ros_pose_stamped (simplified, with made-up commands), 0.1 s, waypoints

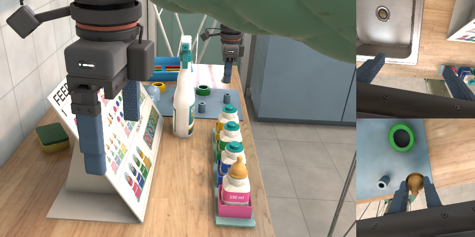R 550 -279 975, 0 0 -100, 14 -99 0, 28. L 634 526 1207, 0 0 -100, 0 -100 0, 110. Base. Camera 491 874 1430, 17 -86 -48, -98 -20 2
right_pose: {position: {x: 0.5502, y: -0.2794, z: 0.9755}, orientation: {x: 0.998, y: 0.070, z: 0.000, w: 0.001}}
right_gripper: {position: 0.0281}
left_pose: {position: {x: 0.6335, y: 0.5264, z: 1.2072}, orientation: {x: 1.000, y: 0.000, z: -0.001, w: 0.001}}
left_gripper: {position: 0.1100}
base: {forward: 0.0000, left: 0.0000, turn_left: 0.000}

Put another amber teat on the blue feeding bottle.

right_pose: {position: {x: 0.5475, y: -0.2641, z: 1.0238}, orientation: {x: 0.998, y: 0.069, z: 0.001, w: -0.001}}
right_gripper: {position: 0.0232}
left_pose: {position: {x: 0.6332, y: 0.5262, z: 1.2075}, orientation: {x: 1.000, y: 0.000, z: -0.001, w: 0.000}}
